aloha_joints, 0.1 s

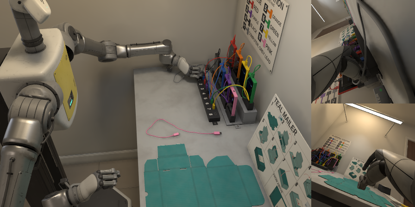R joints -15 68 -69 120 -111 -75 146, 274 -238 99, 84 31 -44, 47 -2 88, 9, tips 17 33 122, 18 68 124, 7 47 81, -11 44 71. L joints 19 46 -7 68 123 -42 -159, 736 468 45, 96 2 -27, -4 100 -4, 0, tips 18 -41 122, 19 -64 123, 7 -49 67, -11 -47 60. Torso joints 803. Base. Camera 399 -912 1025, 3 76 -65, 100 -8 -4
[0.336, 0.810, -0.129, 1.195, 2.142, -0.736, -2.769, 0.00, 0.018, -0.041, 0.122, 0.019, -0.064, 0.123, 0.007, -0.049, 0.067, -0.011, -0.047, 0.060, -0.264, 1.194, -1.207, 2.095, -1.945, -1.303, 2.540, 0.09, 0.017, 0.033, 0.122, 0.018, 0.068, 0.124, 0.007, 0.047, 0.081, -0.011, 0.044, 0.071, 0.803, 0.000, 0.000, 0.000]

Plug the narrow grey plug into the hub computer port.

[0.339, 0.801, -0.132, 1.176, 2.138, -0.745, -2.775, 0.00, 0.022, -0.074, 0.102, 0.027, -0.031, 0.099, 0.007, -0.049, 0.068, -0.011, -0.046, 0.060, -0.264, 1.195, -1.206, 2.098, -1.943, -1.301, 2.538, 0.09, 0.017, 0.033, 0.122, 0.018, 0.068, 0.124, 0.007, 0.047, 0.081, -0.011, 0.044, 0.071, 0.803, 0.000, 0.000, 0.000]
